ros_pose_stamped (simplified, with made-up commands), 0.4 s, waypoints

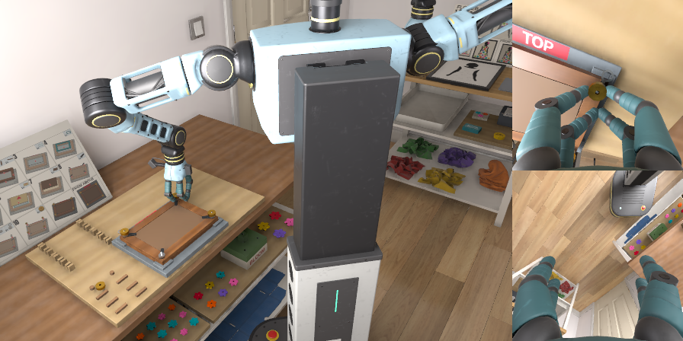R 341 -370 424, 0 0 -100, 0 100 0, 112, tips 19 -66 131, 19 66 131, -19 66 131, -19 -66 131. L 274 383 73, 0 0 -100, 91 -41 0, 17, tips 19 16 130, 19 -17 130, -19 -4 131, -19 7 131. Base. Camera -881 272 904, 83 -10 -55, -14 -99 -4
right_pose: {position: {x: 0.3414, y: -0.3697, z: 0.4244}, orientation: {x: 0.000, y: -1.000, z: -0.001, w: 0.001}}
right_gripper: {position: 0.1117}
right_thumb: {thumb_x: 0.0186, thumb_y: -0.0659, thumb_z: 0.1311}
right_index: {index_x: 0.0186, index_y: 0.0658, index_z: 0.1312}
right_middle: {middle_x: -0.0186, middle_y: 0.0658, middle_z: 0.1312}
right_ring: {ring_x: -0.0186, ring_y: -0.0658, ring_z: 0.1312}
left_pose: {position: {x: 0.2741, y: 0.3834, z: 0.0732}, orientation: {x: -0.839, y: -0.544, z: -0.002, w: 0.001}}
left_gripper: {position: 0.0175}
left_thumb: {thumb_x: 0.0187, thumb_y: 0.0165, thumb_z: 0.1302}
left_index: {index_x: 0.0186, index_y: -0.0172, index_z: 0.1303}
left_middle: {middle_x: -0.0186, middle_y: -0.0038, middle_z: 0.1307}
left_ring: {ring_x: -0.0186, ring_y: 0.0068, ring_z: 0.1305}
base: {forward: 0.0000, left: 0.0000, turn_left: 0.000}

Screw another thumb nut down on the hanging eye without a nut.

right_pose: {position: {x: 0.3408, y: -0.3694, z: 0.4247}, orientation: {x: 0.000, y: -1.000, z: -0.001, w: 0.000}}
right_thumb: {thumb_x: 0.0186, thumb_y: -0.0658, thumb_z: 0.1312}
right_index: {index_x: 0.0186, index_y: 0.0657, index_z: 0.1312}
right_middle: {middle_x: -0.0186, middle_y: 0.0657, middle_z: 0.1312}
right_ring: {ring_x: -0.0186, ring_y: -0.0657, ring_z: 0.1312}
left_pose: {position: {x: 0.2837, y: 0.3825, z: 0.0729}, orientation: {x: -0.671, y: -0.741, z: 0.001, w: -0.001}}
left_gripper: {position: 0.0303}
left_thumb: {thumb_x: 0.0188, thumb_y: 0.0242, thumb_z: 0.1305}
left_index: {index_x: 0.0186, index_y: -0.0255, index_z: 0.1305}
left_middle: {middle_x: -0.0186, middle_y: -0.0160, middle_z: 0.1310}
left_ring: {ring_x: -0.0186, ring_y: 0.0170, ring_z: 0.1309}
base: {forward: -0.0001, left: 0.0001, turn_left: 0.000}
